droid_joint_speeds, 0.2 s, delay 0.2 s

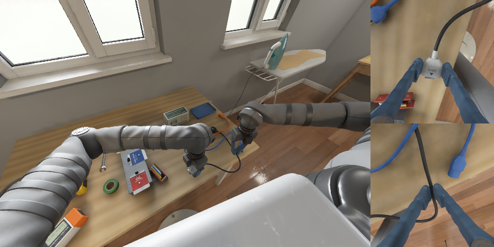R joints 99 84 -123 131 -127 88 -148, 310 -383 47, -9 2 -100, -19 -98 0, 5. L joints 72 -4 -94 107 109 -113 70, 294 -136 59, 0 0 -100, -98 -21 0, 38. Camera 94 -26 625, 63 -22 -75, -33 -94 0

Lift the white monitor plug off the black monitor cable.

[0.30, -0.15, 0.16, -0.32, 0.32, 0.69, -0.51, 1.00, 0.20, 0.02, 0.15, 0.04, 0.27, -0.09, -0.03, 0.77]
